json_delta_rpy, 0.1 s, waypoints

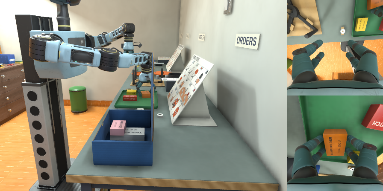R 460 156 27, -4 11 -99, -95 -30 0, 54, tips 19 -35 131, 19 35 131, -19 35 131, -19 -35 131. L 322 331 190, 0 0 -100, 0 -100 0, 59, tips 19 38 131, 19 -38 131, -19 -38 131, -19 38 131. Base. Camera 608 -1039 379, -13 95 -29, 99 13 1

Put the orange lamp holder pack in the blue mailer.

{"right": {"position": {"x": -0.4, "y": 0.2, "z": -2.7}, "rotation": {"roll": 0.1, "pitch": -0.1, "yaw": 0.0}, "grip": 0.40, "thumb": {"thumb_x": 0.0, "thumb_y": 4.9, "thumb_z": 0.0}, "index": {"index_x": 0.0, "index_y": -4.9, "index_z": 0.0}, "middle": {"middle_x": 0.0, "middle_y": -4.9, "middle_z": 0.0}, "ring": {"ring_x": 0.0, "ring_y": 4.9, "ring_z": 0.0}}, "left": {"position": {"x": 0.0, "y": 0.1, "z": 0.0}, "rotation": {"roll": 0.1, "pitch": 0.0, "yaw": 0.0}, "grip": 0.54, "thumb": {"thumb_x": 0.0, "thumb_y": 0.2, "thumb_z": 0.0}, "index": {"index_x": 0.0, "index_y": -0.4, "index_z": 0.0}, "middle": {"middle_x": 0.0, "middle_y": -0.4, "middle_z": 0.0}, "ring": {"ring_x": 0.0, "ring_y": 0.4, "ring_z": 0.0}}}
